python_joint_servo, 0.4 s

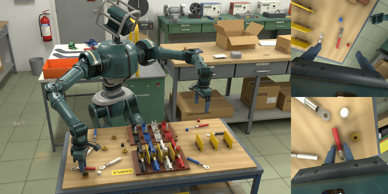R joints 76 65 -91 65 -90 76 -48, 484 -520 26, -1 -1 -100, 75 -66 0, 26. L joints 91 31 -89 69 90 -91 -73, 575 202 154, 1 -1 -100, -93 36 -1, 110. Torso joints 423. Base. Camera 1486 -942 903, -70 56 -44, 63 78 0
right.servo_j([1.330, 1.127, -1.594, 1.133, -1.567, 1.318, -0.840])
right.gripper.move(0.026)
left.servo_j([1.583, 0.548, -1.547, 1.210, 1.576, -1.587, -1.276])
left.gripper.move(0.110)
torso.move(0.423)
base.move(0.000, 0.000, 0.000)

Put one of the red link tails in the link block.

right.gripper.move(0.008)
